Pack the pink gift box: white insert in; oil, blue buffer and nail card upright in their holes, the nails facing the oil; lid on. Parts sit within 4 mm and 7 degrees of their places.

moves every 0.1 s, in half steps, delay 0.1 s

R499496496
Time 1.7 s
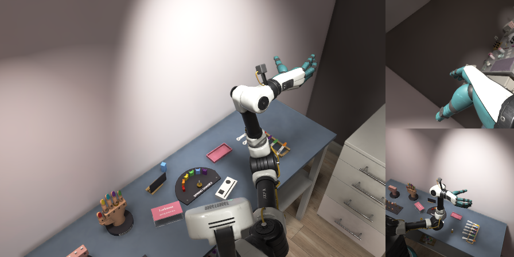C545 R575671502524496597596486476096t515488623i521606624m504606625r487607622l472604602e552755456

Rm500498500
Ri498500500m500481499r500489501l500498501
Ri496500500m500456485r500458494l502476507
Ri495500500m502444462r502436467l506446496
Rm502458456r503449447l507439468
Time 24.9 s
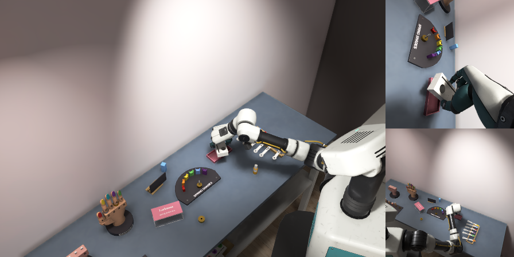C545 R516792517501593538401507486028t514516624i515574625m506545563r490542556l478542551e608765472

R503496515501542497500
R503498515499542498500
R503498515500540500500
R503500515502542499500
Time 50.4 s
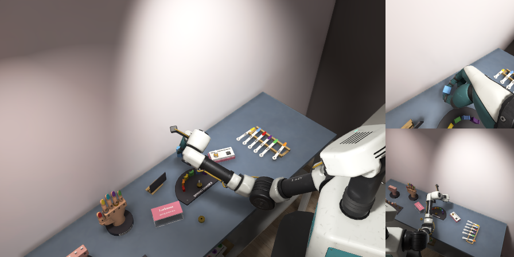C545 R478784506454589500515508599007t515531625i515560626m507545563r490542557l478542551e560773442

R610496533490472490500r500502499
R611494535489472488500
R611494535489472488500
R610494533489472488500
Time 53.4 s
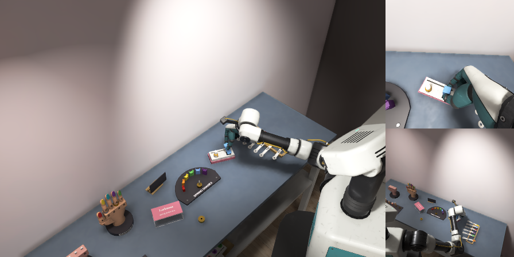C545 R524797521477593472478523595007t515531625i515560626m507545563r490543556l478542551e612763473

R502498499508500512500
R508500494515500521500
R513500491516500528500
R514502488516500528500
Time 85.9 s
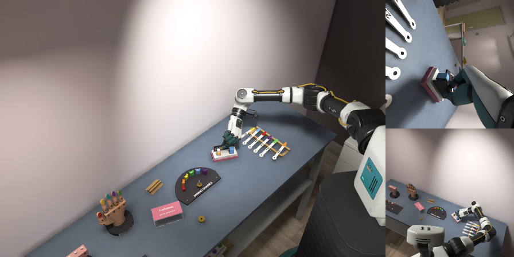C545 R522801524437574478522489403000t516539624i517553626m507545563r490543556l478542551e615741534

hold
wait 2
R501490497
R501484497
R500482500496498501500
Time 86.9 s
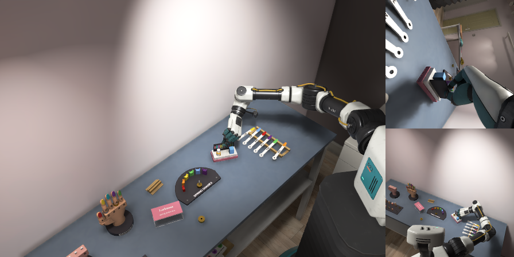C545 R521798525437572473523485404000t516539624i517553626m507545563r490543556l478542551e614741534

R498494504488496503500
R499494503488496503500
R499492503487496502500
R499494503485496503500t501511496
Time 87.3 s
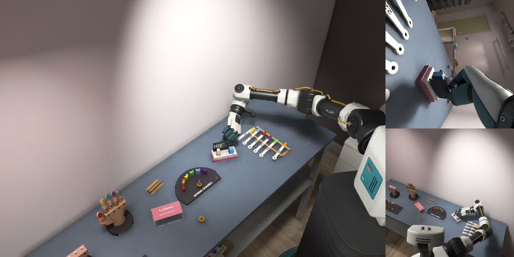C545 R521798526436568465527477406000t516539624i517553626m507545563r490543556l478542551e609744531

R499494503487496502500
R500494500489496502500
R502494499494498502500
hold
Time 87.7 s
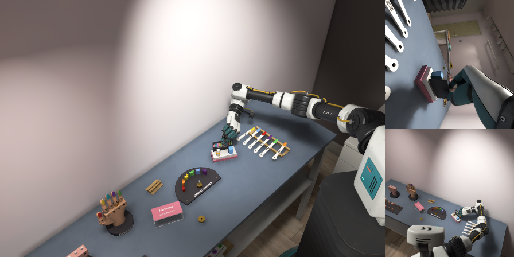C545 R520797526436563456530468410000t516539624i517553626m507545563r490543556l478542551e602746527

hold
R503494498500500500500
hold
hold
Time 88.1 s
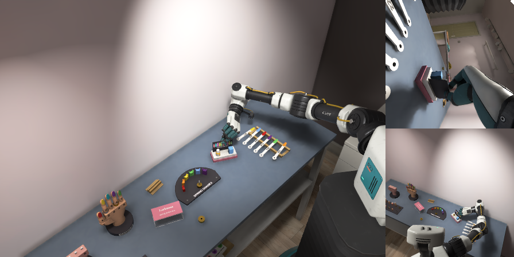C545 R520797527436563456530467410000t516539624i517553626m507545563r490543556l478542551e602746527

hold
R505494497498500504500
R509492496495502511500
R512490497492502517500
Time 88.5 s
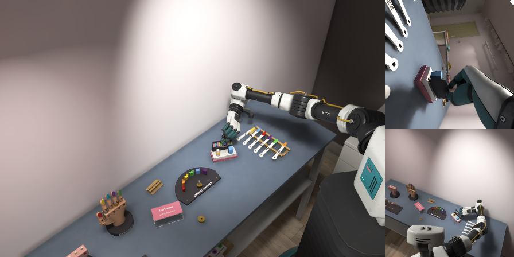C545 R520797527435562455530467411000t515539624i517553626m507545563r490543556l478542551e602746527

R512490497494502519500
R508494497
R505500497
R502502499
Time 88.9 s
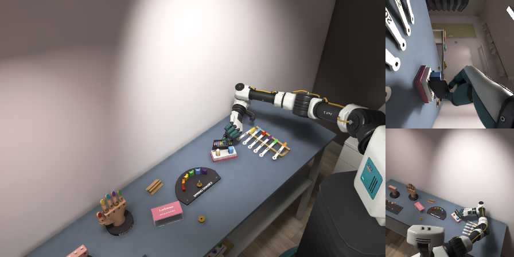C545 R522796527429553454533467411000t515539624i517553626m507545563r490543556l478542551e605746528

hold
R503500501504500502500
R504498499509502503500
R507498495517502503500
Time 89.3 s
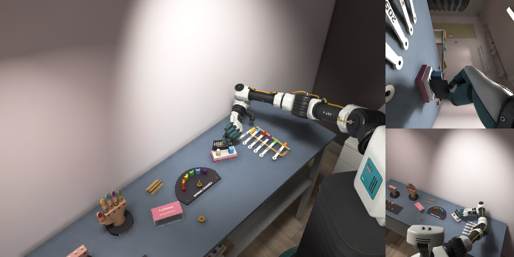C545 R521796527429553454533467411000t515539624i517553626m507545563r490543556l478542551e604746527

R509496489521502505500
R510498486522502504500
R510498483521502502500
R508498483522502500500
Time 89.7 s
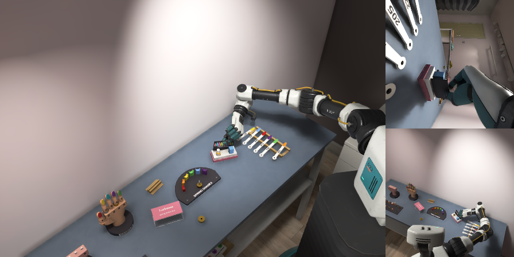C545 R522797526427556462532480407000t515539624i517553626m507545563r490543556l478542551e612743532

R504500485517500496500
R499502491510500490500
R495506493505500489500
R495506496502500489500
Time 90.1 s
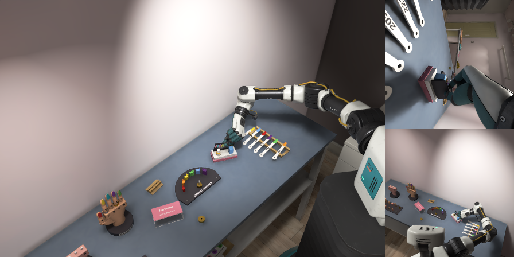C545 R523798524428562469531490406000t515539624i517553626m507545563r490543556l478542551e616739535

R495506496503500491500
R501496497500500500500
R503496498
hold
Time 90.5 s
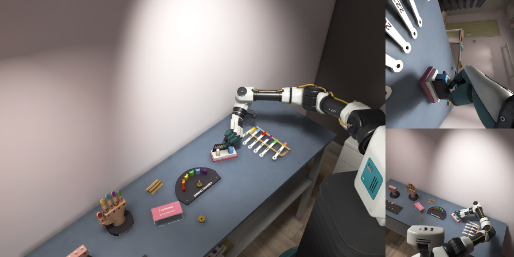C545 R522799524431566470531489405000t515540624i516553626m507545563r490543556l478542551e615741534

hold
hold
hold
hold
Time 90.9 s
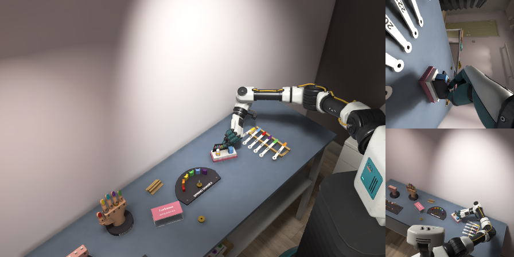C545 R522799524430565470531489405000t515539624i517553626m507545563r490543556l478542551e615741534

hold
R501500497501500497500
R501502497502500496500
R499506496503500493500
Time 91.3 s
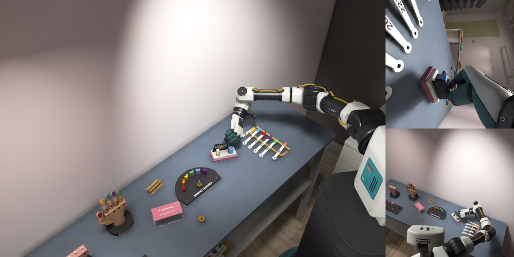C545 R522799524431566470531489405000t514540624i516553626m507545563r490543556l478542551e615741534

R498510497502500492500
R502498499500500500500
Rt504509497i502487495
R501496497
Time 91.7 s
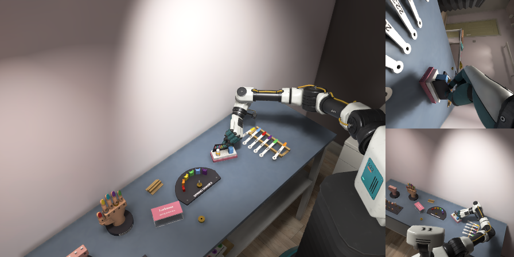C545 R522799524432567470531489405000t514540624i516553626m507545563r490543556l478542551e614742533

hold
hold
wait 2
R502496499
R502490499
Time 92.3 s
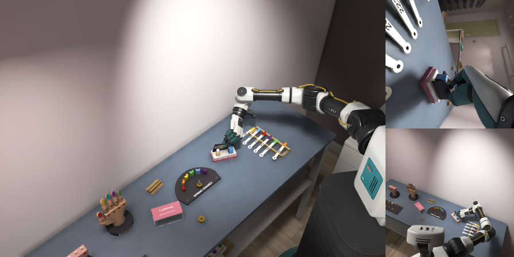C545 R522799524432567470531489405000t514539624i516553626m507545563r490543556l478542551e614741533

R501482497
R501474497497500502500
R500470500494498502500
R501476504491498504500
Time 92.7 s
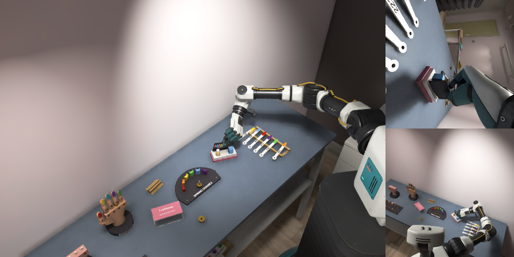C545 R522796524431566469531488406000t515539624i516553626m507545563r490543556l478542551e615739534

R499486506486498505500
R502496506485498506500
R501496504485498506500
R501494504486498505500
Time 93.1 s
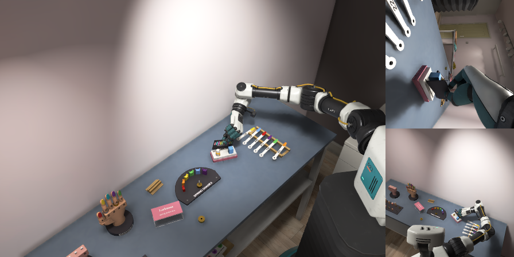C545 R522794525430561462533481408000t515539624i516553626m507545563r490543556l478542551e612741533

R499494503486498505500
R499496506486498505500
R501496504485498506500
R501496504485498506500
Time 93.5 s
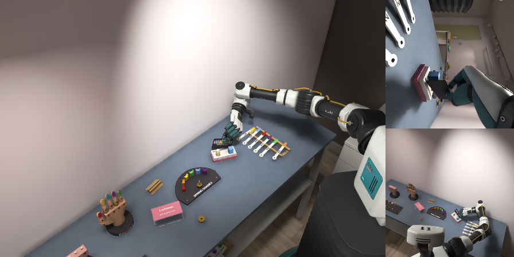C545 R521794526429554456535473410000t515539624i516553626m507545563r490543556l478542551e608744530

R499496503485500503500
R500494500489500502500
R502494499492500503500
hold
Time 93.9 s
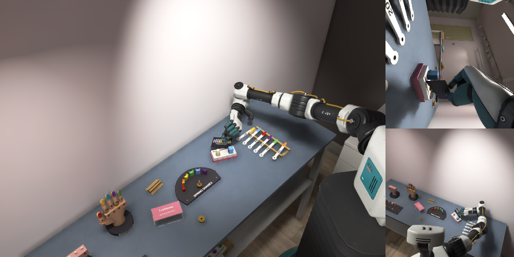C545 R521793527428548451536465413000t515539624i516553626m507545563r490543556l478542551e601746526

hold
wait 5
R505494494
hold
hold
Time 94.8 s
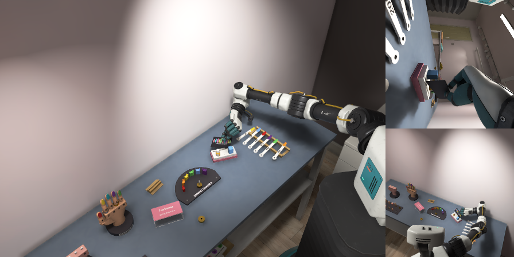C545 R521793527427547450536465414000t515539624i516553626m507545563r490543556l478542551e600746526

hold
R504494495501500497500
R502492496501500494500
R502492496503500491500
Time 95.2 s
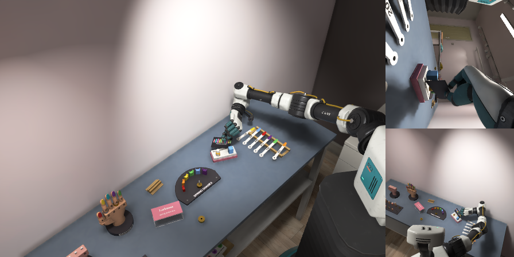C545 R521793527428548450536464414000t515539624i516553626m507545563r490543556l478542551e601746526

R501492494504500488500
R503492493505500487500
R502492496505500487500
R502492496505500487500
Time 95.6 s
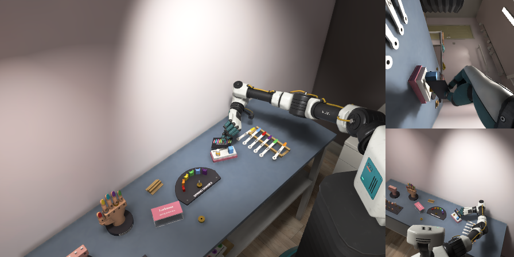C545 R521793527433556452533464413000t515539624i516553626m507545563r490543556l478542551e602745527

R502492496504500488500
R502492496502502489500
R502494496502502492500
R502494496502500496500
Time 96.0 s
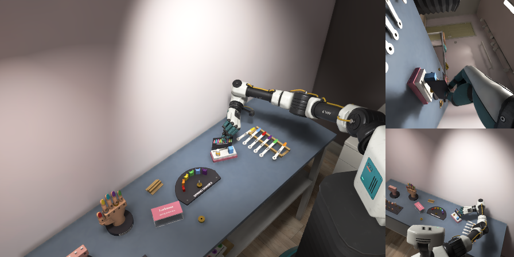C545 R521792527437562453529463412000t515539624i516553626m507545563r490543556l478542551e602745527

hold
hold
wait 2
R505498497
R505502497
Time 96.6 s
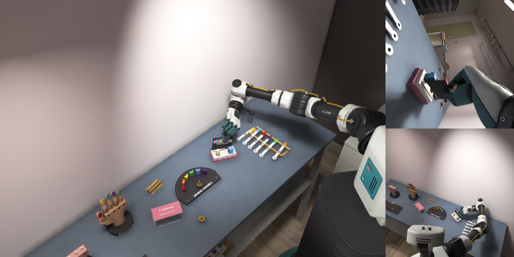C545 R521792527438563453529463412000t515539624i516553626m507545563r490543556l478542551e602745527

R505506497
R505506497t504510497
R503504498
R503502498
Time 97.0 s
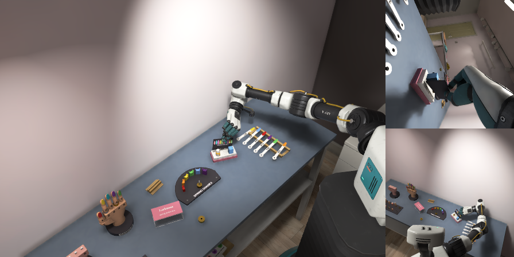C545 R521794527438562453529463412000t515539624i516553626m507545563r490543556l478542551e601745527

R503500498
R504500499500498500500
R503500501503498501500
R503498501506500501500
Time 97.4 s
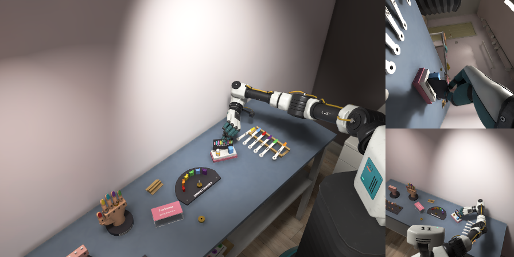C545 R521795527438562453530463412000t516539624i516553626m507545563r490543556l478542551e600745526

R503498498512502504500
R507496493518502505500
R510496486521502505500
R512496482521502505500
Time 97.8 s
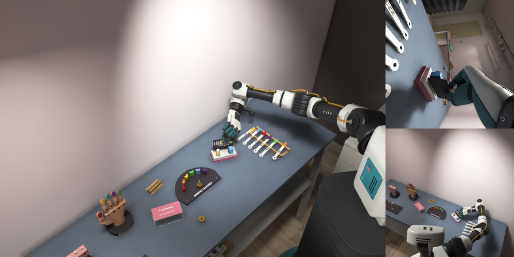C545 R521796527436566460530474408000t516539624i516553626m507545563r490543556l478542551e607744530

R510498483519502504500
R509500484520500501500
R504502488515500497500
R500504490510500490500
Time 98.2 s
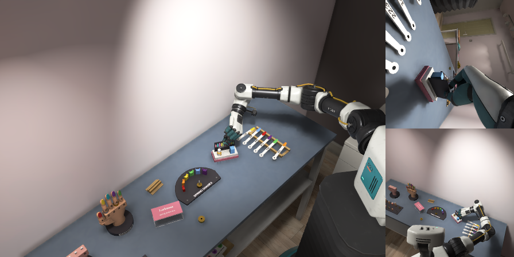C545 R522796525435569469530485406000t516539624i516553626m507545563r490543556l478542551e613741533

R501496497500500500500
hold
R503498501
Rt501511497
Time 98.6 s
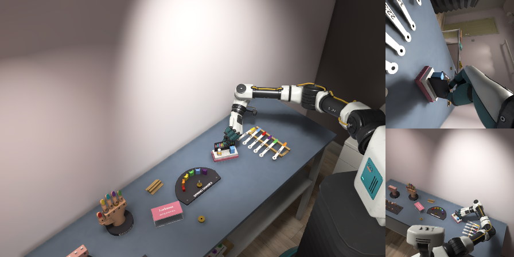C545 R522796525435570470529486405000t516538624i516553626m507545563r490543556l478542551e614740534

hold
hold
R501496497501500497500
R499496498505498487500
